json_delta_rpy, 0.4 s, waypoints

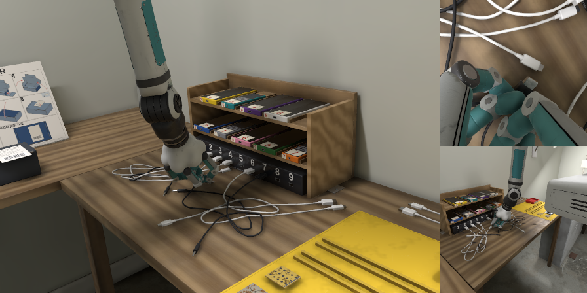R 568 99 21, 38 26 -89, 22 -96 -19, 14, tips 0 -14 132, -21 7 91, 8 15 132, 14 1 115, 10 -9 116. Base. Camera 159 -779 459, 45 82 -34, 86 -50 -7

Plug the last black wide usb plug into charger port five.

{"arm": {"position": {"x": 16.1, "y": 8.8, "z": -3.1}, "rotation": {"roll": -3.6, "pitch": 1.6, "yaw": 0.7}, "grip": 0.00, "thumb": {"thumb_x": 0.0, "thumb_y": 4.4, "thumb_z": -3.7}, "index": {"index_x": 0.8, "index_y": -0.1, "index_z": 2.2}, "middle": {"middle_x": -2.2, "middle_y": -4.7, "middle_z": -3.5}, "ring": {"ring_x": -0.7, "ring_y": -5.6, "ring_z": -5.0}, "little": {"little_x": 2.4, "little_y": 4.9, "little_z": -5.0}}, "base": {"forward": -0.1, "left": 0.0, "turn_left": 0.0}}
